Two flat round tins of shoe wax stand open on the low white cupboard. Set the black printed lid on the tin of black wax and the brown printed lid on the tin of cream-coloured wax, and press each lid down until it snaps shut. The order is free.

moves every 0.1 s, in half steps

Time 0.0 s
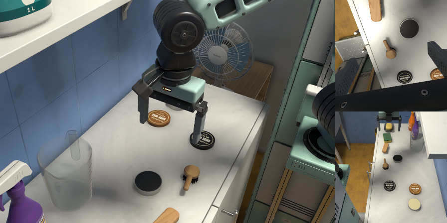C538 R512623387500600500411500546110e590533406

R503498501500500500490
R509506513500502500500
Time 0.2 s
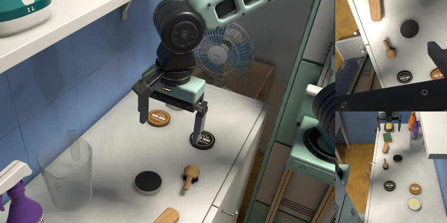C538 R512623387500600500411500546110e590533406

R520518537500504500500
R534532566498506501500
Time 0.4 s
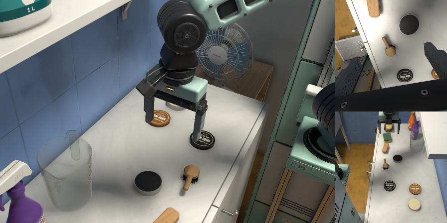C538 R515626392500600500412500548100e591532407

R546546589498508501500
R554556605498510501500
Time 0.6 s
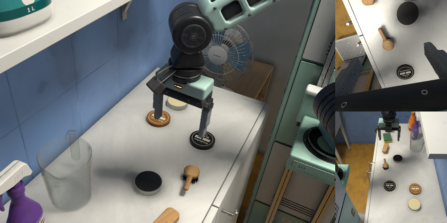C538 R520632402500600499414500550100e594531409

R555558609499510503500
R555558607501510502500
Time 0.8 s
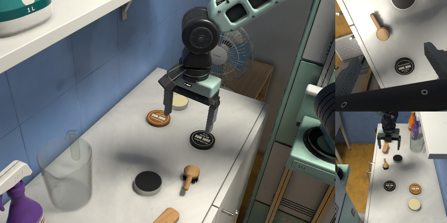C538 R526638414499600498415500553100e596531411

R557558608500510500500
R555560607500510500500
